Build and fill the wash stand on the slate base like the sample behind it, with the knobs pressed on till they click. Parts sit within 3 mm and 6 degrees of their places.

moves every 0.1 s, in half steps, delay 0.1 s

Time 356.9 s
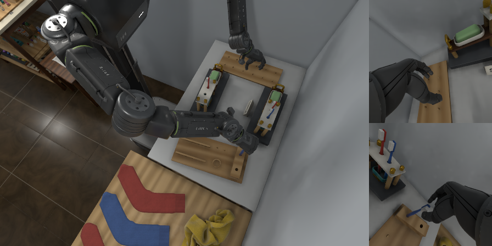C566 R546697314500600501596500471015t513520605i513558605m505537562r492534556l482533550e459614312 L571713419500600499400500496050t512492605i520429605m505429606r492466555l482468550e531620474

hold
hold
R496500503t500504500i500498500
Rt500506500i500496500
Ri500496500
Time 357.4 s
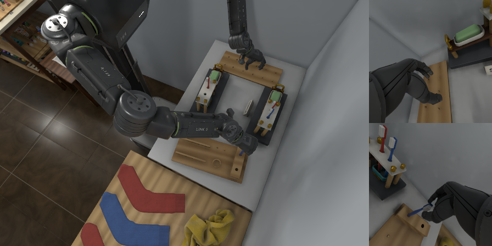C566 R546699314500600501596500471012t513522605i513557605m505537562r492534556l482533550e459615312 L571713419500600499400500496050t512492605i520429605m505429606r492466555l482468550e531620474

Rt500505500i500495500
R496498501t500504500i500495500
Rt500504500i500495500
Rt500501500i500499500
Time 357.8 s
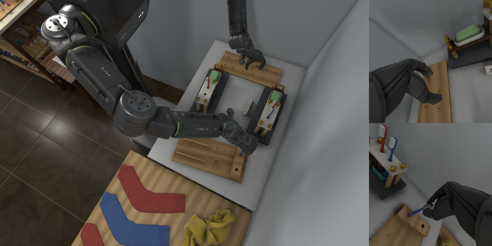C566 R546699314500600501596500471005t513527605i513552606m505537562r492534556l482533550e460615312 L571713419500600499400500496050t512492605i520429605m505429606r492466555l482468550e531620474

Rt501505498i501495498m500500499r500500499l500500499
Rt501506498i501494498m500500497r500500497l500500498
Rt501507498i501493498
Rt500507498m500500497r500500497l500500498
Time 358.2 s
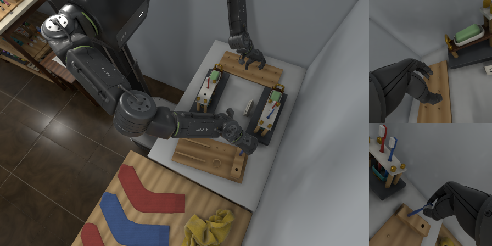C566 R546699314500600501596500471003t513528604i513551605m505537560r492534554l482533549e460615312 L571713419500600499400500496050t512492605i520429605m505429606r492466555l482468550e531620474

Rm500500497l500500498
Rr500500498
Rm500500498r500501498l500501498
hold
R496492501
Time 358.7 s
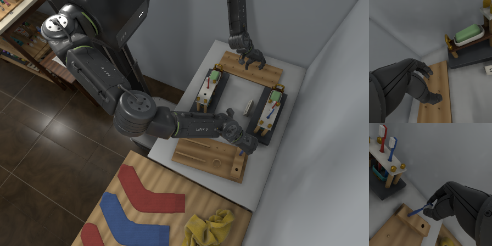C566 R546699314500600501596500471003t512528604i513551605m505537557r492534550l482534546e460615312 L571713419500600499400500496050t512492605i520429605m505429606r492466555l482468550e531620474

R496482501
R496460501
R498434500e494458489
R495410507e487438484
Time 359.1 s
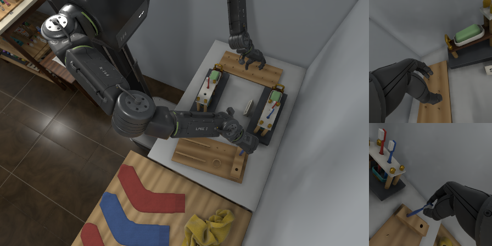C566 R546695314500600501596500471003t512528604i513551605m505537556r492535550l482534545e459614311 L571713419500600499400500496050t512492605i520429605m505429606r492466555l482468550e531620474

R490394512e487430480
R479392532e476430480
R465396557500502500500e475430482
R451406583500504500500
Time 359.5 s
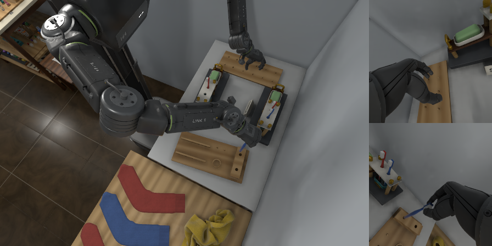C566 R545678317501600500596500471003t512528604i513551605m505537556r492535550l482534545e456603308 L571713419500600499400500496050t512492605i520429605m505429606r492466555l482468550e531620474

R442418601500506502500
R437430612500506502500
R434440616502506502500
R433450621500506502500e508464513
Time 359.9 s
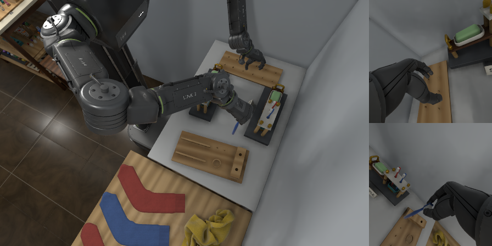C566 R536665333500600500595500468003t512528604i513551605m505537556r492535550l482534545e452593306 L571713419500600499400500496050t512492605i520429605m505429606r492466555l482468550e531620474

R431458623500506502500e517468519
R430466625500506502500e529470530
R428474626500506500500e538478536
R428484628500506500500e552470554
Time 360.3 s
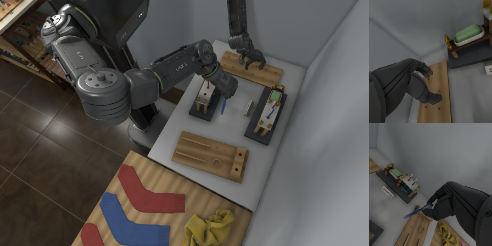C566 R525658354500600500593500464003t512528604i513551605m505537556r492535550l482534545e454587308 L571713419500600500400500496050t512492605i520429605m505429606r492466555l482468550e531620474

R428496628502506500500e561452577
R431512621502506502500t502506498m500500499e566442594
R438530606e566456603
R452544579500504502500e556486582
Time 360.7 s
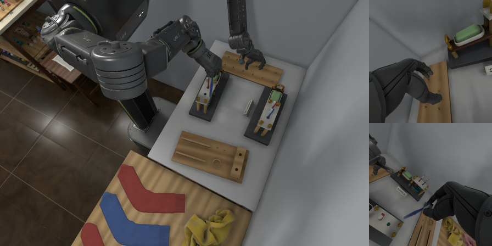C566 R513658374501600501592500461003t513528604i513551605m505537556r492535550l482534545e463580319 L571713419500600499400500496050t512492605i520429605m505429606r492466555l482468550e531620473

R469552548e544518556
R484546523e527526526
R491532506
R494518501
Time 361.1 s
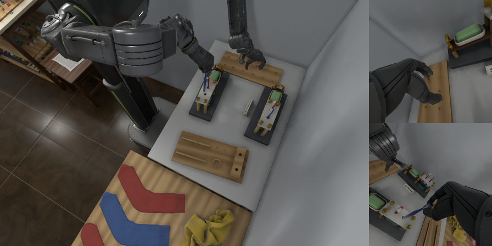C566 R509666383500600500592500460003t514528604i513551605m505537555r492535550l482534545e471580330 L571713419500600499400500496050t512492605i520429605m505429606r492466555l482468550e531620473

hold
hold
R498500500
hold
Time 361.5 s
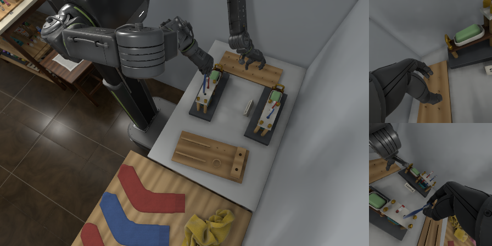C566 R508667383500600501592500460003t514528604i513551605m505537555r492535550l482534545e472581331 L571713419500600499400500496050t512492605i520429605m505429606r492466555l482468550e531620474

hold
hold
hold
Rt500506499
hold
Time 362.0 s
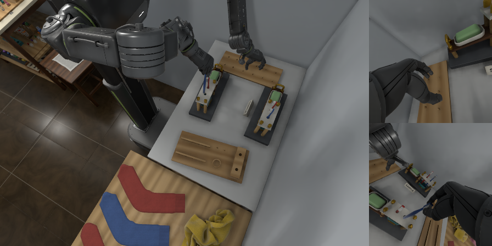C566 R509668383500600501592500460003t514528604i513551605m505537555r492535550l482534545e472581331 L571713419500600499400500496050t512492605i520429605m505429606r492466555l482468550e531620474

R496498499
hold
hold
R498498498500502500500
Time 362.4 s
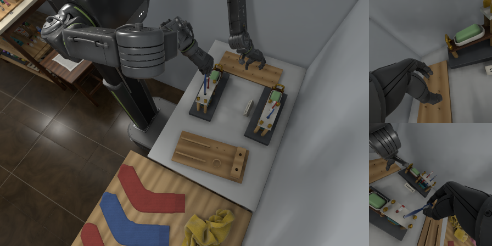C566 R509667383500600501592500460003t513528605i513551605m505537555r492535550l482534545e472581331 L571713419500600499400500496050t512492605i520429605m505429606r492466555l482468550e531620474

R498498498502504498500
R498500500502506498500
R498504500
R498508500
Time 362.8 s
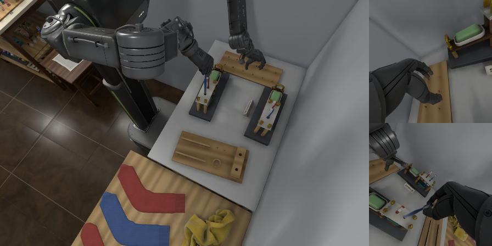C566 R509668383501600501591500458003t513528605i513551605m505537555r492535550l482534545e472582331 L571713419500600499400500496050t512492605i520429605m505429606r492466555l482468550e531620474

R498510498
R496512499
R496512499
hold
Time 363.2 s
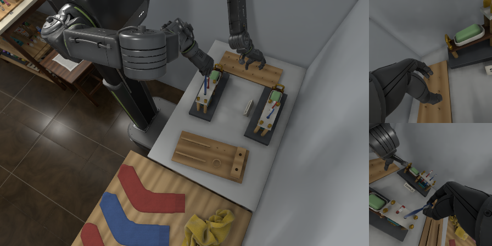C566 R509669383501600501590500457003t513528605i513551605m505537555r492535550l482534545e473583331 L571713419500600499400500496050t512492605i520429605m505429606r492466555l482468550e531620474

hold
hold
R496500501
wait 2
R498508498
R498520498
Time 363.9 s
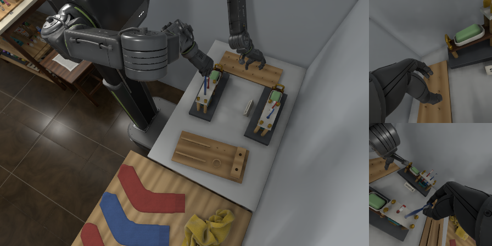C566 R509670383501600501590500457003t513528605i513551605m505537555r492535550l482534545e473584331 L571713419500600499400500496050t512492605i520429605m505429606r492466555l482468550e531620474

R498536498
R496550501e514536510
R496562501498502500500e519544517
R496570503e519550519
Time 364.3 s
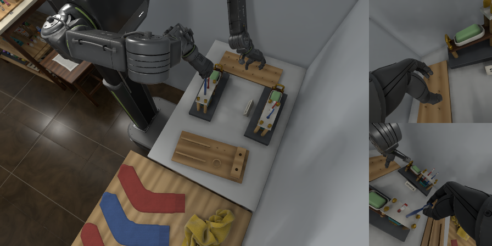C566 R509675383501600501590500457003t513528605i513551605m505537555r492535550l482534545e474588332 L571713419500600499400500496050t512492605i520429605m505429606r492466555l482468550e531620474

R496570501
R498566500
R498554500
R498542500
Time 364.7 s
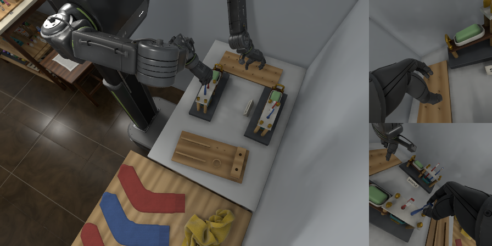C566 R509687384500600500590500457003t513528605i513551605m505537555r492535550l482534545e477597335 L571713419500600499400500496050t512492605i520429605m505429606r492466555l482468550e531620473

R496528501
R496518501
R496510499498500500500
hold
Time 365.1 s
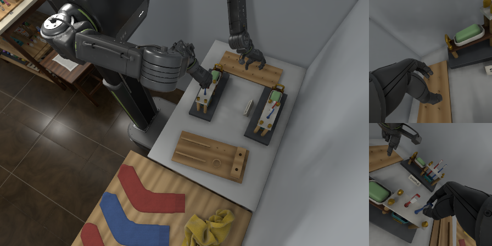C566 R509693384500600500590500457003t513528605i513551605m505537555r492535550l482534545e478602336 L571713419500600499400500496050t512492605i520429605m505429606r492466555l482468550e531620473

hold
hold
Rt500505499i501495499
Rt500502500i500498500
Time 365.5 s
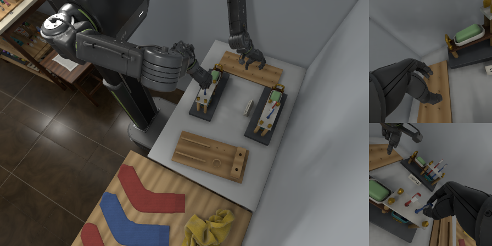C566 R509694384500600499590500457003t513528605i513551605m505537555r492535550l482534545e478603336 L571713419500600499400500496050t512492605i520429605m505429606r492466555l482468550e531620473

Rt500499500i500501500
R498498500t500499500
Rt500498500i500502500
Rt500498500i499503500
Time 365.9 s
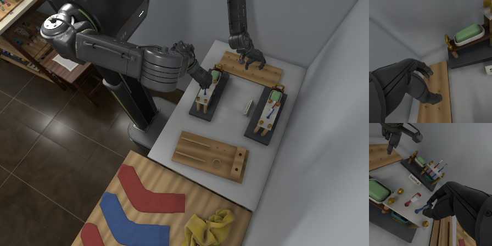C566 R509694384500600499590500457006t513527605i513552606m505537555r492535550l482534545e478603336 L571713419500600499400500496050t512492605i520429605m505429606r492466555l482468550e531620473

Rt501496500i500504500
Rt500496500m500500502r500500502l500499502
Ri500501500m500501503l500499503
Rm500501503l500499503
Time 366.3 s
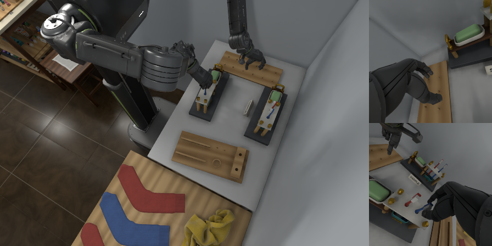C566 R509694384500600499590500457012t513523605i513556606m505537556r492534551l482534546e478603336 L571713419500600499400500496050t512492605i520429605m505429606r492466555l482468550e531620473

Rm500501503r500500502l501499502
Rl500500501
Rr500500502l500500501
Rm500500501l500500501
R496498499r500500502
R496488499e500486502
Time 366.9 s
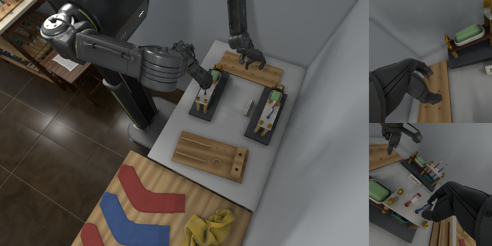C566 R509694384500600499590500457013t513522605i513556606m506538560r492534554l482533550e478603336 L571713419500600499400500496050t512492605i520429605m505429606r492466555l482468550e531620473

R498476498m500499501r500499501
R498454498
R497436494
R496426478m500499501e479442469
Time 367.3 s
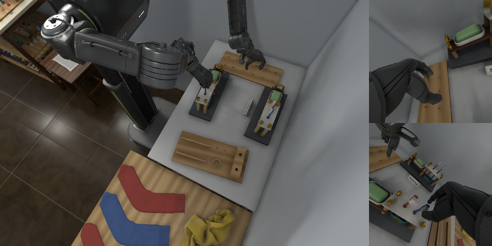C566 R509689384500600499590500457012t513522605i513556606m506537561r492534556l482533550e478599336 L571713419500600499400500496050t512492605i520429605m505429606r492466555l482468550e531620474

R495424456i500502500e466432453
R494422426t500494500i500507500e449424438
R494422406t500488500i500512500e430424422
R493430400t500487500i500512500e422432422
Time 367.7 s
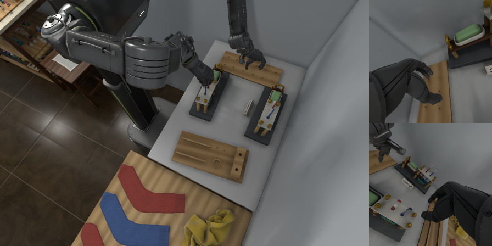C566 R509677376500600500590500457017t513519605i513560606m506536562r492533556l482533550e473589329 L571713419500600499400500496050t512492605i520429605m505429606r492466555l482468550e531620474

R493442408e424446432
R494460428t500496499e441466451
R496476450e460482468
R498490474e479492483
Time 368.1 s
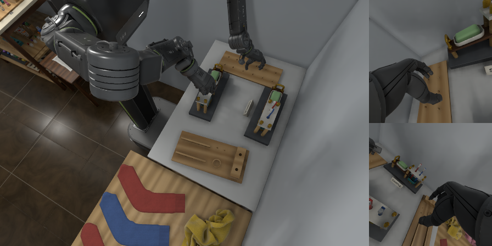C566 R508667361500600500590500457033t513508605i513570606m506536562r492533556l482533550e460579317 L571713419500600500400500496050t512492605i520429605m505429606r492466555l482468550e531620474

hold
hold
hold
hold
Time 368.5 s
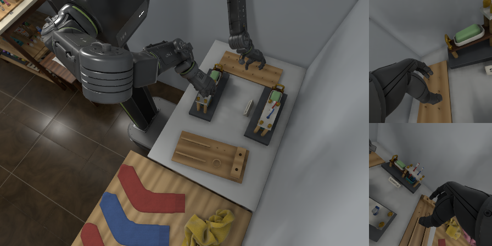C566 R508667359500600500590500457033t513508604i513570606m506536562r492533556l482533550e458578315 L571713419500600499400500496050t512492605i520429605m505429606r492466555l482468550e531620474

L490494500502502500500
L481490497502506500500
L461486494506510499500
L438484490508516499500
L409480487510522498500e495506517
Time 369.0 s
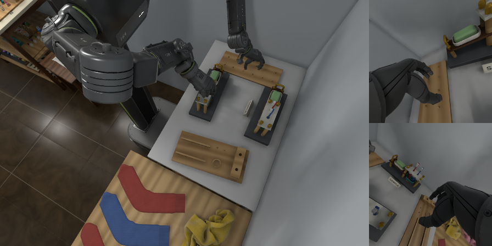C566 R508667359500600500590500457033t513508604i513570606m506536562r492533556l482533550e458577315 L567712418501600501400501500050t512492605i520429605m505429606r492466555l482468550e531619475

L388478482514528498500e494510515
L375478480516534497500e497508505
L373480479516536497500e502504488
L371482479516536499500
